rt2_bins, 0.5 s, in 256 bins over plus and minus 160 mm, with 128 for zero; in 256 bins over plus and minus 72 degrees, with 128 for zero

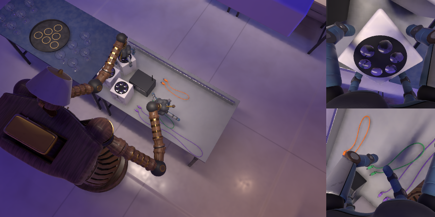R 580 -438 977, 49 -19 -85, -81 27 -53, 24, tips 0 -22 179, 146 0 157, 0 22 179, -146 0 157. L 818 88 935, 0 0 -100, -90 44 0, 152, tips 0 86 179, 86 0 179, 0 -86 179, -86 0 179. Base. Camera -127 -674 2877, 33 12 -93, 47 -88 5

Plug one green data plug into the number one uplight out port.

0 128 128 128 128 128 128 224 128 128 128 128 128 128 128 128 128 128 128 128 128 128 128 128 128 128 77 128 122 128 116 128 128 128 141 128 142 128 128 128 128 128
